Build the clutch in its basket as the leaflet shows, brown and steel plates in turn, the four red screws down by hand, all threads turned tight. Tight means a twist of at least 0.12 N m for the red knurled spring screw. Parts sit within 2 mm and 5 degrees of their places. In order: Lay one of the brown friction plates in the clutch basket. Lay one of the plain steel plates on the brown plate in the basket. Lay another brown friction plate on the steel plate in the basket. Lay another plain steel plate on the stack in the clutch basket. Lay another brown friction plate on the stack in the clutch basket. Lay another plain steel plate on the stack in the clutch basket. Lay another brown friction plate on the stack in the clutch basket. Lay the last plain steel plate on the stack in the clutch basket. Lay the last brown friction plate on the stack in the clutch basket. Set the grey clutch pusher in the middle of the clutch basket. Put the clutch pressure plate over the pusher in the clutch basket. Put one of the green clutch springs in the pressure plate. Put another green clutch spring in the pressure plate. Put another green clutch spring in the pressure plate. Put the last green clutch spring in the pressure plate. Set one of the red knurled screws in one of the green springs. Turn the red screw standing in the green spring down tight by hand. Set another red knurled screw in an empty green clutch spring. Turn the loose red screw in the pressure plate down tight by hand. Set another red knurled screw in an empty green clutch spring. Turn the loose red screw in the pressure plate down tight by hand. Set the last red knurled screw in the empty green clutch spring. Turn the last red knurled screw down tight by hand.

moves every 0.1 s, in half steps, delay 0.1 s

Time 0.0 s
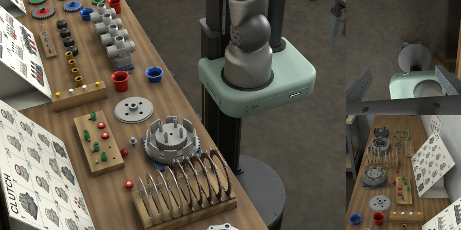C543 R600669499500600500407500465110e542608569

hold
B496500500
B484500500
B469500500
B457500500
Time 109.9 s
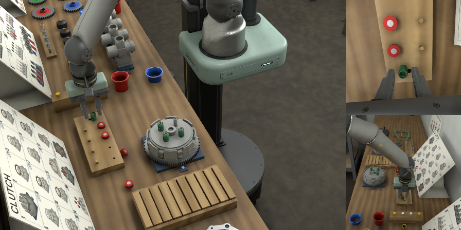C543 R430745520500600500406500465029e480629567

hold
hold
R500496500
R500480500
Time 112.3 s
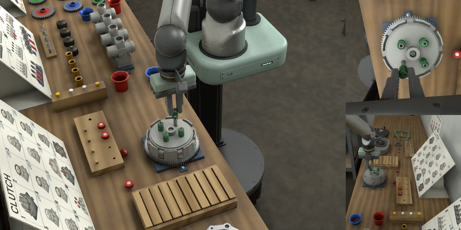C543 R491727500500600500406500465015e513614569

hold
R500508500
R500518500
R500526500e484506488
R500528500e482508486
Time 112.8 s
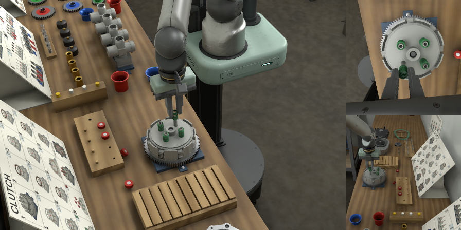C543 R491730500500600500406500465015e511615567

R500526500
R501520499
R500512500
hold
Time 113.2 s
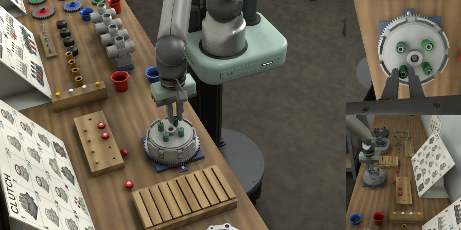C543 R491735499500600500406500465015e509616565

hold
hold
R500498500500500500511
hold
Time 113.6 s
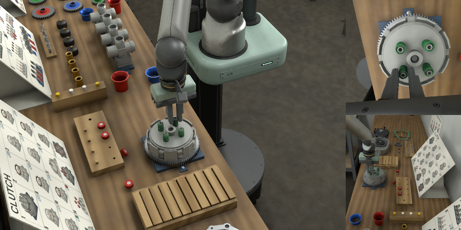C543 R491735500500600500406500465026e509616565

R500500500
hold
R500488500504482502500
R499468499508452503500
R476458492508432506509
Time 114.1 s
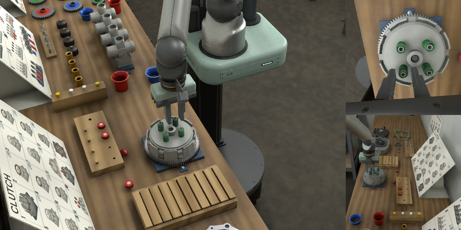C543 R491733500499600502411500455026e509616566

R437460481509424508500
R404474470509424510500
R385494463506424510500
R389518465505424512500
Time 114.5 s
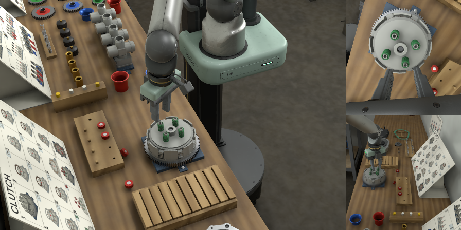C543 R472726493489599505457500410035e502619563

R405542472503426513500
R432560480502424514500
R457572488499424514500e459526491
R481570493497438511500
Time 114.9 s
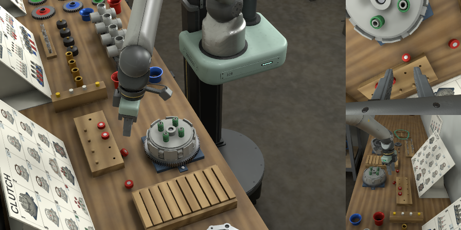C543 R456736489479598500507501400035e491626558

R495556497495460507500
R501536499498478504500
hold
hold
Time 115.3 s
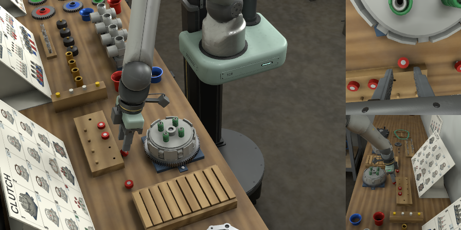C543 R455746488475597492534501406035e489628557

hold
R500514500497508508500
R497526500493512517500
R499534499495508512500
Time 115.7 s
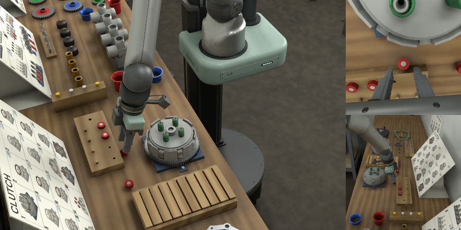C543 R455748488471595491530500405035e492628553

R497536500
R497524500
R500508500500500500465
hold
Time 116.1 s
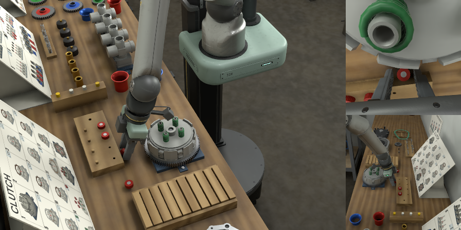C543 R454754488467594490528500404035e493630550

R500500500
hold
R500496500
R500482500501498499500
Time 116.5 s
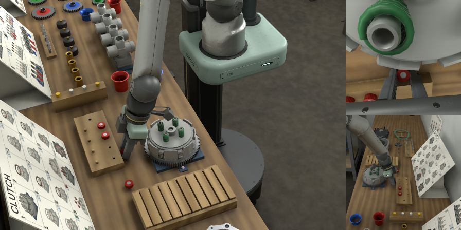C543 R454753488467594491528500404021e493630550

R500462500503494495500
R503438500508480479500
R513418499513464467500
R534410499518458460500
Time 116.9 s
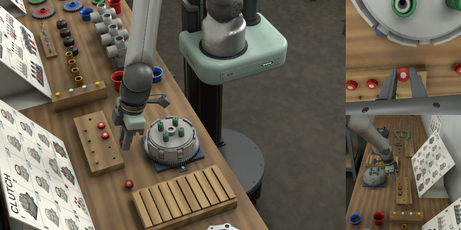C543 R455741488482598493542501409021e487627561

R560412495522456459500
R584430492526456460500
R599454495529456463500
R598478496533456468500
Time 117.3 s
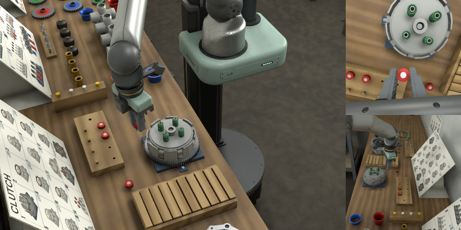C543 R473725487511599510570500429021e482630562

R584498495536456471500
R553516496536456474500
R523524499535460479500
R506516500523476487500
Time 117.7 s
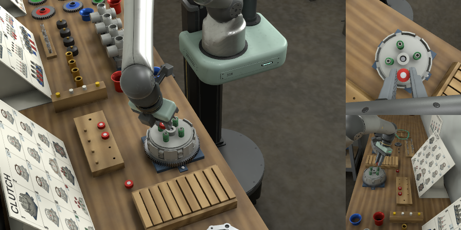C543 R485727487521588542590500455021e478643546

hold
R500500503500498500500
hold
hold
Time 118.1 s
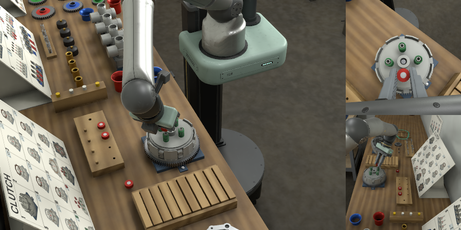C543 R485728487521586546591500459021e478645544

R499506499
R499514499
R500516500
R500512500499500501500
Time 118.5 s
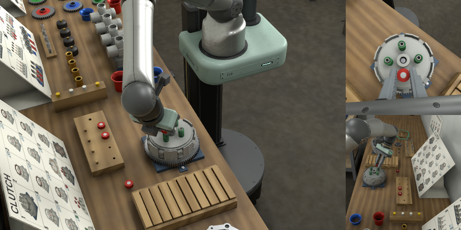C543 R485730486521587546591500459021e478646544

R500508500
hold
hold
R500500500500500500500
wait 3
R500500500500500500511
hold
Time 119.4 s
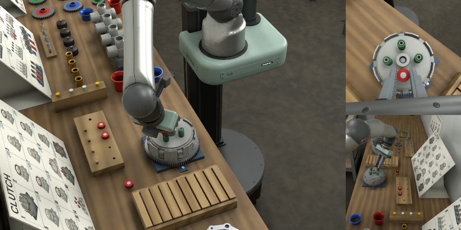C543 R485731486521587545591500459026e477646544

hold
hold
R500500500493496504500
R500500497477486510500
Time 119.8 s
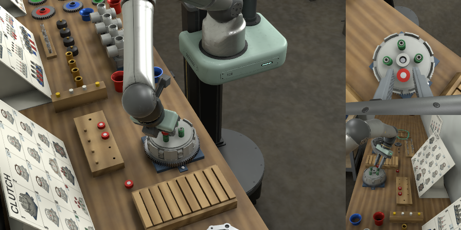C543 R485731486520587545591500460032e478645544

R500500497464478513500
R497500497458476513500
R497498497457476512500
R499498496455474510500
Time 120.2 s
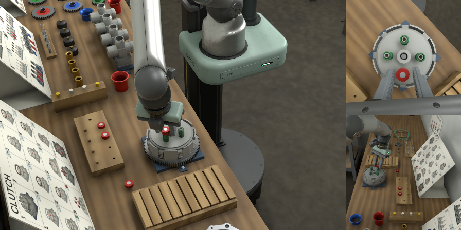C543 R485731486506598521597500475032e481633557

R500498497463478506500e502466560
R500498500481490503500
R499500499496498501468
hold
